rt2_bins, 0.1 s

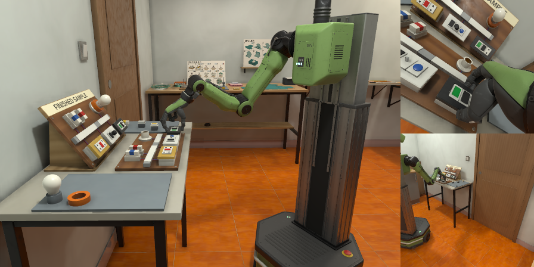R 576 -315 855, 0 0 -100, 86 -52 0, 52, tips 15 12 124, 23 80 125, 6 80 125, -10 43 56. Base. Camera 1115 827 1200, -49 -83 -28, -86 51 -1

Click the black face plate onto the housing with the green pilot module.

0 128 128 128 128 128 128 155 128 128 128 128 128 128 128 128 128 128 128 128 128 128 128
